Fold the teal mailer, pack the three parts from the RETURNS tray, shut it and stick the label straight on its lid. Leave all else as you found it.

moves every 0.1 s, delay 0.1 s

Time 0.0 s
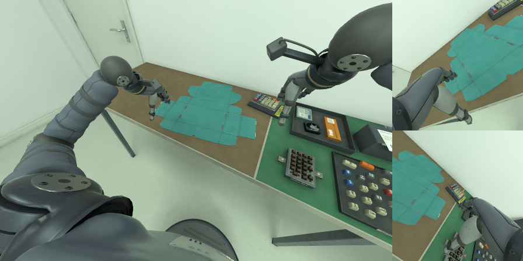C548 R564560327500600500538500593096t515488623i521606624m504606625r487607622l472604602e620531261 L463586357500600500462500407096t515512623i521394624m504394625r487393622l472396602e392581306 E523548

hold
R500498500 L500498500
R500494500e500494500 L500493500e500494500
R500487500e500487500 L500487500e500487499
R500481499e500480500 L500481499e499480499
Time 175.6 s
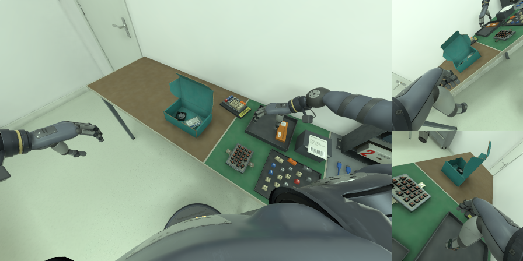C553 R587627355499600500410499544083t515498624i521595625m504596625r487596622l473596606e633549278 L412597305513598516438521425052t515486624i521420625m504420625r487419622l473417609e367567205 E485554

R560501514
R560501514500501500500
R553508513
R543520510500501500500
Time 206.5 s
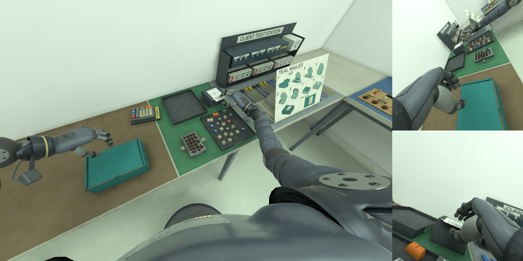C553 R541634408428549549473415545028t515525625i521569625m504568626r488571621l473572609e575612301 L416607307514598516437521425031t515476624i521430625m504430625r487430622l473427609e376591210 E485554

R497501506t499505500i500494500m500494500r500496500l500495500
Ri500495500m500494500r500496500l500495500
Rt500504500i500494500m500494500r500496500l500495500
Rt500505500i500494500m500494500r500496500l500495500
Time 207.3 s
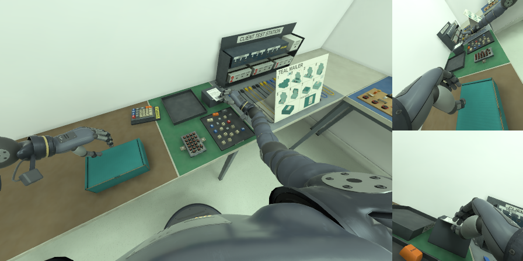C553 R539634411428549549473415545004t515535625i521555626m504554626r488561621l473559609e573610305 L416607307514598516437521425031t515476624i521430625m504430625r487430622l473427609e376591210 E485554

Rt502522491i499489495m500493496r500488500l500492500
Rt505534482i499484491m501488493
Rt505536479i499481489m501485491r501494498
Ri499480489m502484491r501491496l501498499
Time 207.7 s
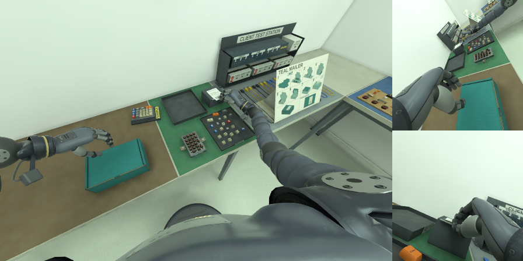C553 R539633411428549549473415545000t515541623i520551624m504554626r487554623l472551609e573610305 L416607307514598516437521425031t515476624i521430625m504430625r487430622l473427609e376591211 E485554

Rm500485492l501497499
Ri499481490r501493497
R501503500r502492497l501498499
R501496501
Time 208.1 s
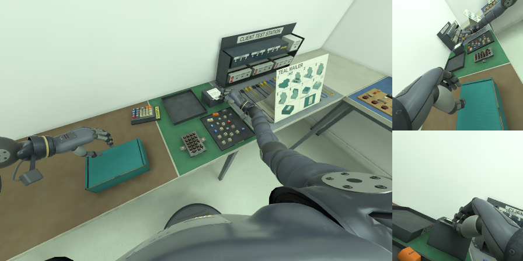C553 R539633411428549549473415544000t515541623i521550624m501553626r487553622l472550609e573610305 L416607307514598516437521425031t515476624i521430625m504430625r487430622l473427609e376591211 E485554

R500487502
R499479502
R499474503t504533481i498479489m503489494
R497471504
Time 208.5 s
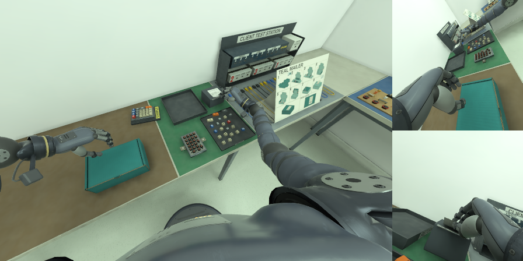C553 R538629412428549549472415545000t516542623i521552625m502550625r488548621l473548608e574610303 L416607307514598516437521425031t515476624i521430625m504430625r487430622l473427609e376591210 E485554

R496469506e509496501
R497468505
R499466501
R496465491497501499500t503531482m504488493
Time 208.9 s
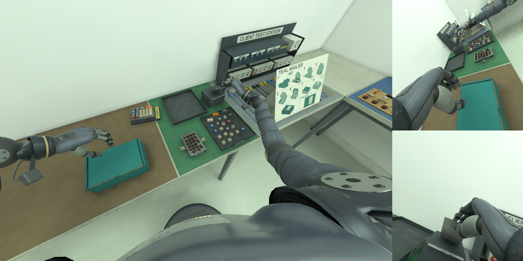C553 R537615414428550549473415546000t516543623i521552625m502550625r489545619l473548608e578609304 L416607307514598516437521425031t515476624i521430625m504430625r487430622l473427609e376591210 E485554

R490468482494503497500
R480478476490504496500
R472490475487505495500e541484488
R470496476487504495500e542474496
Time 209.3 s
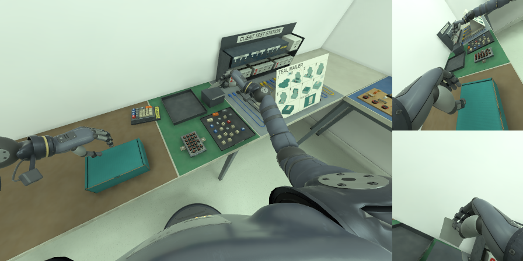C553 R533603408432557547471421554000t516543623i521552625m502550625r489545619l473548608e588609298 L416607307514598516437521425031t515476624i521430625m504430625r487430622l473427609e376591211 E485554

R473498478489504495500e529476501
R475498480489503496500e512488502
R472498478489504495500e494504501
R467498474488505494500e479518500
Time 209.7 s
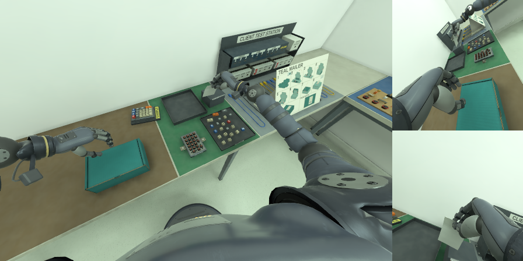C553 R521602398440569540468434568000t516543623i521552625m502550625r489545619l473548608e601600297 L416607307514598516437521425031t515476624i521430625m504430625r487430622l473427609e376591210 E485554

R463498471488507494500t502531483i498477488e469524500
R461498470490508495500
R461498469493507496500
R460499467496507497500
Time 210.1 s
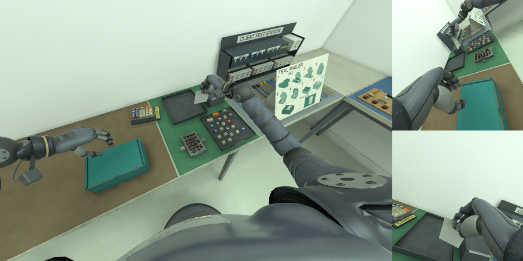C553 R506602385449580533470448580000t516543623i521552625m502550625r489545619l473548608e589609297 L416607307514598516437521425031t515476624i521430625m504430625r487430622l473427609e376591211 E485554

R460499466499507498500
R459499465500507499500
R459499466501506499500t501531482m504487492
R460500466503506500500
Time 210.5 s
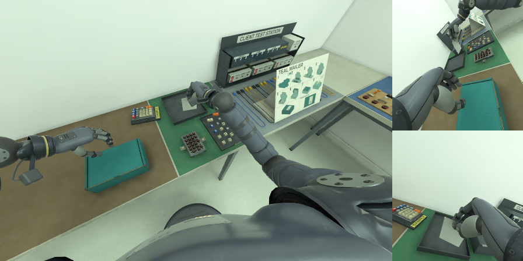C553 R490602371455582535477452585000t516542623i521552625m502550625r489545619l473548608e572618294 L416607307514598516437521425031t515476624i521430625m504430625r487430622l473427609e376591211 E485554

R461500467505506501500e466513484
R462500467507506503500e479506491
R464500468510506504500e489501498
R466501469513506506500e492501498
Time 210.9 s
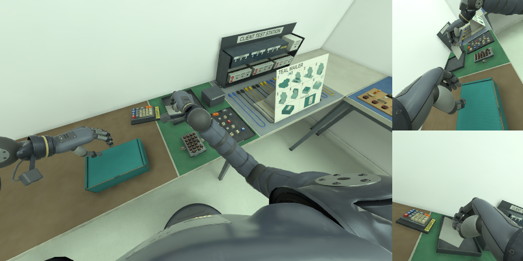C553 R475601359457580542485447583000t515542623i521552625m502550625r489545619l473548608e558623288 L416607307514598516437521425031t515476624i521430625m504430625r487430622l473427609e376591211 E485554

R467502469515506508500e486506488
R467502469517506509500e480510476
R466502469518506509500t500531483i498477487m503486492e476510472
R466502470518505509500e474507475
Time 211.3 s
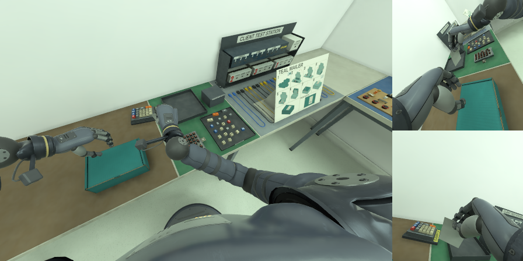C553 R459601344454562563500429570000t515542623i521552625m502550625r489545619l473548608e552626283 L416607307514598516437521425031t515476624i521430625m504430625r487430622l473427609e376591210 E485554

R473501476515504508500e479504483
R486500488m500489493
R497500497
hold
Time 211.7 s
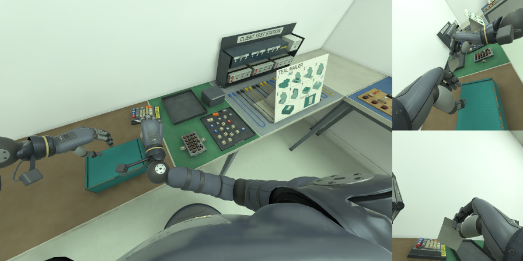C553 R448601335452543576512417555000t515542623i520552625m505550625r489545619l473548608e544628275 L416607307514598516437521425031t515476624i521430625m504430625r487430622l473427609e376591211 E485554

Rm502486492
R501500500501500500500
hold
R500500501m499489493 B497500509
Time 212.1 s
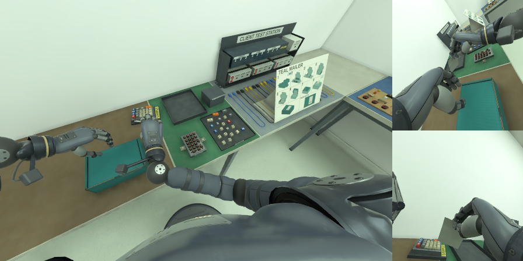C553 R448601335452543577512417554000t514542623i520551625m506551625r489545619l473548608e544628275 L416607307514598516437521425031t515476624i521430625m504430625r487430622l473427609e376591211 E485554

B491500525
R499499499m500488493 L500499498 B484499544
Rt503530484m504484491 L499498496500499500500 B479499557
R499498495 L499499496 B476499563
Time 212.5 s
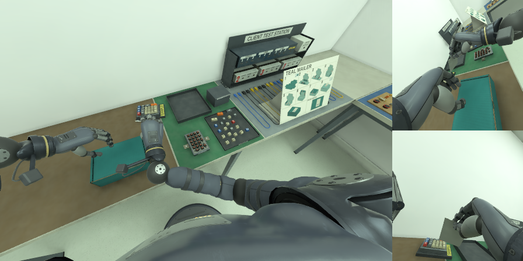C554 R447602335452543576512417554000t513542623i520551625m501551625r489545619l473548608e544628274 L416607307514598516437521425031t515476624i521430625m504430625r487430622l473427609e376591209 E485554

Rm503485491 L500499498 B477499561
Rm501487492 B480499554
L501500502 B485499540
B492500521
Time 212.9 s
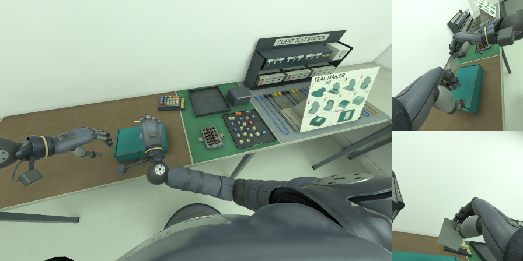C553 R447601335452543577512416554000t514542623i520551625m504551625r489545619l473548608e544628276 L416607307513598516438521424031t515476624i521430625m504430625r487430622l473427609e376591211 E485554

R501501502m499488493
L501501503
R501501503m498489494
L501499500
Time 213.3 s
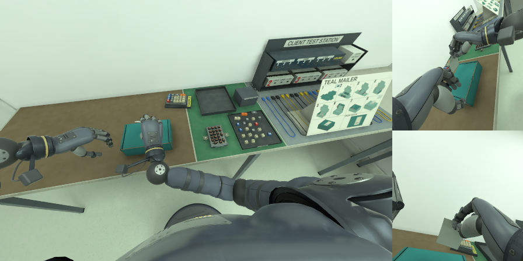C553 R448601335452543577512417554000t515542623i520551624m508551626r489545619l473548608e544628275 L416607307513598516438521424031t515476624i521430625m504430625r487430622l473427609e376591210 E485554

hold
Rt503530484m500486492
hold
hold
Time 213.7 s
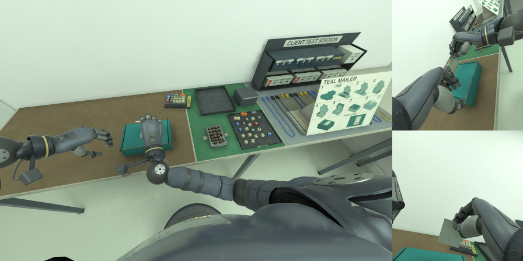C553 R448601335452543577512417554000t514542623i520551624m504552626r489545619l473548608e544628276 L416607307513598516438521424031t515476624i521430625m504430625r487430622l473427609e376591211 E485554

hold
hold
R498503503500499499500 L500504518499507502500r500502500l500503500
R497507506500498498500 L500508536498514504500t500494499i500504499m500502499
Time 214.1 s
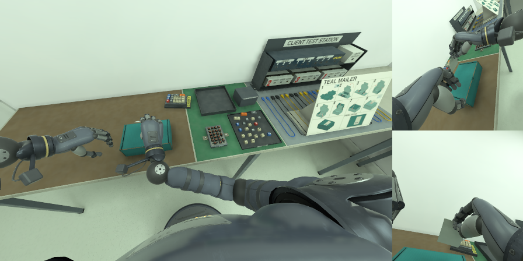C553 R448601335452543577512417554000t514542623i520551624m506552626r489545619l473548608e544628275 L416607307513598516438521424031t515476624i521430625m504430625r487430622l473427609e376591211 E485554

R496509510500498498500 L500510547497518505500t500499500i500501500m500501500l500502500
R496509510500498498500 L501511549497519505500t501489498i500506499m500503499
R496509508500497498500t504530484 L501509548498519505500t500502501i500500501m500501501
R496508507501497498500 L501509547498519505500t500496500i500502500m500501500
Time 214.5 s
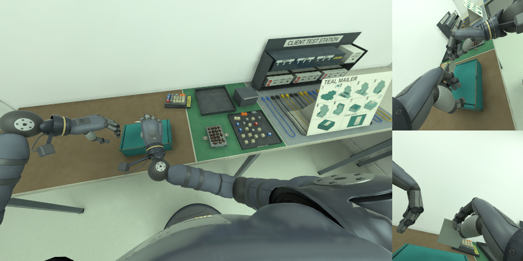C553 R446605338452544575508416554000t514542623i520551624m506552626r489545619l473548608e545627277 L416611324510599509421514441025t515472624i521432625m504432625r487432622l473430609e378594235 E485554

R496508507501498498500 L501509547498519505500t499505501i500498500
R495509508500498498500 L501510548498519505500i500499500
R495509508500498498500 L501510547498518505500
R496508507500497498500 L501510544498517505500
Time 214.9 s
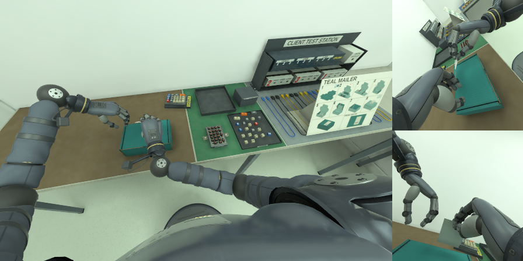C553 R444608341450545574504416554000t514542623i520551624m506552626r489545619l473548608e545627280 L416615342506600504408507462024t515472624i521433625m504433625r487432622l473430609e387591263 E485554

R498505505 L500507531499512504500
L500503514
Rt505530484m500486491
hold
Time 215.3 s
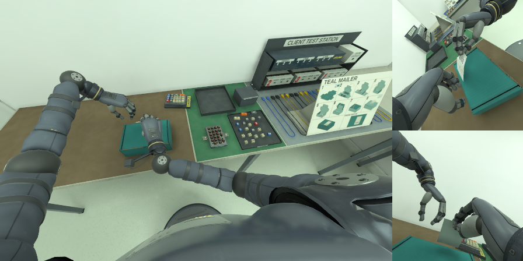C553 R442611343449546573500416554000t514542623i520551624m506552626r489545619l473548608e545626281 L416618357501600500402501483027t515474624i521432625m504433625r487432622l473430609e397582280 E485554

R499500499 L499500499500500500500
hold
R500501500500500499500m504486491
R499504498501499498500
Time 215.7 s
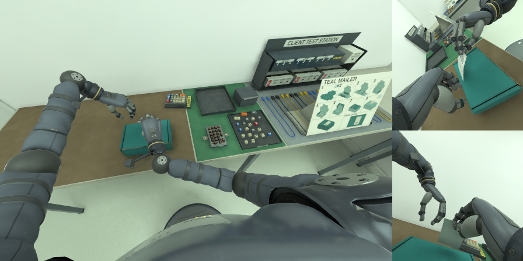C553 R442611343449546573500416554000t514542623i520551624m502550625r489545619l473548608e545626281 L416618357501600500402501483027t515474624i521432625m504433625r487432622l473430609e397582280 E485554

R497507496501498497500
R498510498500499497500
R500512499
R501513494
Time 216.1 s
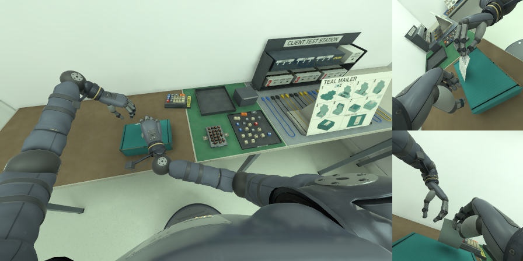C553 R442614342450547572496415553000t515542623i520551624m502551625r489545619l473548608e546626281 L416618357501600500402501483027t515474624i521432625m504433625r487432622l473430609e397582280 E485554

R502514489 L503501501
R502516487e506502495 L516505504
R502517488 L530510508
R502517490 L537514509
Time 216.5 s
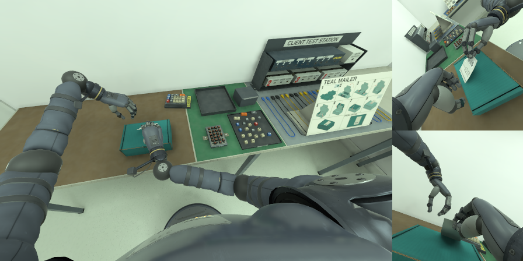C553 R442620339450548572496415553000t515542623i520551624m502551625r489545619l473548608e547627279 L418619358501600500402501482027t515474624i521432625m504433625r487432622l473430609e398583281 E485554

R502517491 L537514509
R502517492 L536514508
R501516493 L533513507
R501510496 L520508504
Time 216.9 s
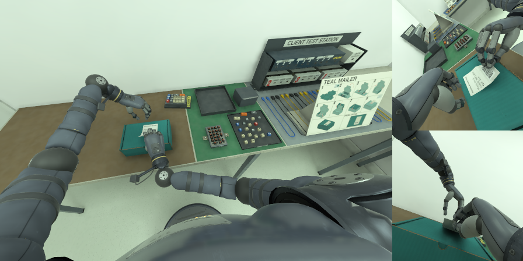C553 R443627335450548572496415553000t515542623i520551624m502551625r489545619l473548608e548628276 L434625362500600500402500483027t515474624i521432625m504433625r487432622l473430609e406586284 E485554

L507503501
Rt503530484i499477487m503486492r500497498
R499501500 L499500500
hold
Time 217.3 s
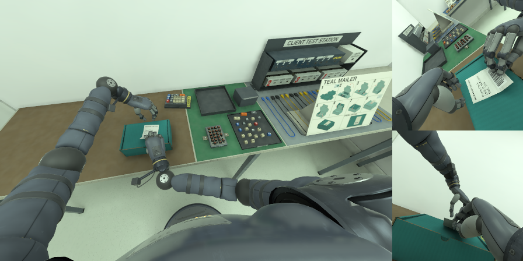C553 R443630334450548572496415553000t515542623i520551624m503550624r488547620l473548608e549628276 L439627363500600500402500483027t515474624i521432625m504433625r487432622l473430609e408587285 E485554

hold
L500499500
L500499500
hold
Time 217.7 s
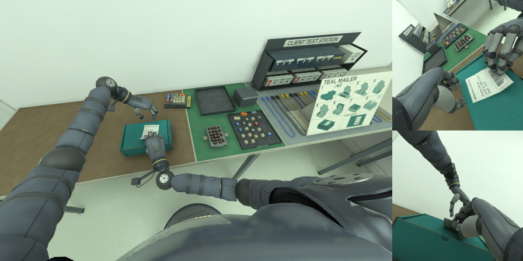C553 R443630334450548572496415553000t515542623i520551624m503550625r488547620l473548608e549628276 L439627363501600500402501483027t515474624i521432625m504433625r487432622l473430609e408587285 E485554

Rm502488492r501496498
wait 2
R500494503 L492495499
R499486506t502529485r501495498 L478488496
R499480509 L467484494
